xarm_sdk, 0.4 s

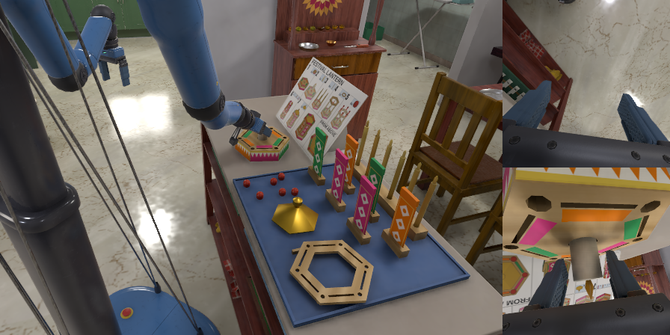R 683 -112 885, 77 -10 -63, 13 99 0, 55. L 483 418 1044, 0 0 -100, 0 100 0, 94. Base. Camera -376 -631 1535, 72 38 -57, 49 -87 3
right.set_servo_cartesian([682.5, -112.0, 885.3, 179.9, 50.7, 172.3])
right.set_gripper_position(496)
left.set_servo_cartesian([482.6, 418.2, 1043.8, -180.0, -0.1, -180.0])
left.set_gripper_position(850)
base.move(0.0, 0.0, 0.0)

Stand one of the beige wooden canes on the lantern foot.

right.set_servo_cartesian([649.4, -139.9, 929.7, 180.2, 49.9, 172.6])
left.set_servo_cartesian([482.1, 418.1, 1044.2, -180.0, 0.0, -180.0])
base.move(0.0, 0.1, 0.0)
